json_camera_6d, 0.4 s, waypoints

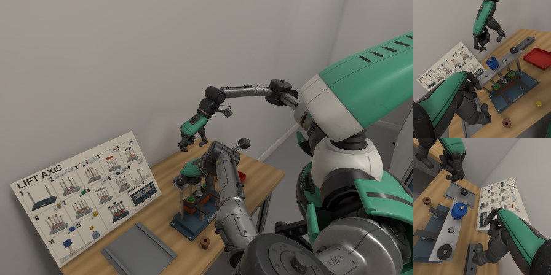R -49 46 890, -1 85 53, -83 29 -47, 31, tips 16 15 107, 16 79 108, 6 43 72, -10 40 63, -22 40 57. L -17 151 722, 3 81 58, 67 42 -62, 21, tips 16 -20 107, 17 -71 108, 6 -43 75, -10 -40 66, -21 -39 59. Base. Camera 1498, 1 -86 -51
{"right": {"position": [-0.049, 0.046, 0.890], "rotation": [0.551, 0.447, -0.704, -0.834, 0.286, -0.472], "gripper": 0.031, "thumb": [0.016, 0.015, 0.107], "index": [0.016, 0.079, 0.108], "middle": [0.006, 0.043, 0.072], "ring": [-0.010, 0.040, 0.063], "little": [-0.022, 0.040, 0.057]}, "left": {"position": [-0.017, 0.151, 0.722], "rotation": [0.746, -0.404, 0.530, 0.666, 0.422, -0.615], "gripper": 0.021, "thumb": [0.016, -0.020, 0.107], "index": [0.017, -0.071, 0.108], "middle": [0.006, -0.043, 0.075], "ring": [-0.010, -0.040, 0.066], "little": [-0.021, -0.039, 0.059]}, "base": [0.000, 0.000, 0.000]}

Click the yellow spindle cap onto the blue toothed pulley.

{"right": {"position": [-0.061, 0.037, 0.968], "rotation": [0.508, 0.461, -0.727, -0.861, 0.257, -0.438], "gripper": 0.031, "thumb": [0.016, 0.015, 0.107], "index": [0.016, 0.079, 0.107], "middle": [0.006, 0.044, 0.074], "ring": [-0.010, 0.040, 0.066], "little": [-0.021, 0.039, 0.059]}, "left": {"position": [0.051, 0.217, 0.806], "rotation": [0.454, -0.575, 0.681, 0.890, 0.262, -0.372], "gripper": 0.017, "thumb": [0.016, -0.023, 0.106], "index": [0.017, -0.069, 0.107], "middle": [0.006, -0.043, 0.074], "ring": [-0.010, -0.040, 0.066], "little": [-0.021, -0.039, 0.059]}, "base": [0.000, 0.000, 0.000]}
